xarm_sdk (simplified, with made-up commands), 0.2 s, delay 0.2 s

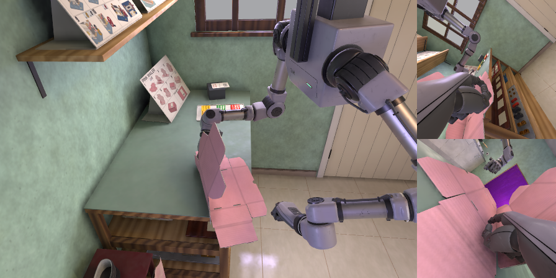R 418 -157 794, 37 23 -90, -7 97 22, 0, tips 33 78 95, 27 120 117, 5 40 64, -11 38 58, -27 36 54. L 220 247 844, 32 -33 -89, 11 94 -31, 0, tips 33 -78 95, 26 -111 121, 5 -41 64, -11 -38 58, -27 -36 54. Base. Camera 553 811 1653, -13 -80 -58, -98 19 -4
right.set_servo_cartesian([417.9, -157.3, 794.0, 166.2, 22.0, 179.0])
right.set_gripper_position(0)
right.move_thumb(32.7, 78.1, 94.6)
right.move_index(27.5, 119.8, 117.0)
right.move_middle(5.0, 40.0, 63.5)
right.move_ring(-11.2, 37.6, 58.3)
right.move_little(-26.9, 36.4, 54.3)
left.set_servo_cartesian([219.5, 247.2, 843.9, -160.9, 20.0, 180.0])
left.set_gripper_position(0)
left.move_thumb(32.9, -78.2, 94.7)
left.move_index(26.5, -110.6, 121.4)
left.move_middle(5.0, -40.6, 63.5)
left.move_ring(-11.3, -37.7, 58.5)
left.move_little(-26.8, -36.1, 54.1)
base.move(0.0, 0.0, 0.0)

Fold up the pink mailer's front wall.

right.set_servo_cartesian([413.0, -157.3, 784.6, 167.8, 21.8, 179.7])
right.move_thumb(32.6, 77.9, 93.9)
right.move_index(26.0, 105.7, 122.6)
right.move_middle(5.0, 39.9, 64.2)
right.move_ring(-11.1, 37.7, 58.2)
right.move_little(-26.6, 36.5, 54.2)
left.set_servo_cartesian([215.0, 239.1, 840.2, -160.9, 20.5, 180.0])
left.set_gripper_position(3)
left.move_index(26.0, -110.5, 121.4)
left.move_ring(-11.1, -37.8, 58.4)
left.move_little(-26.6, -35.9, 54.5)
base.move(-0.1, 0.0, 0.0)
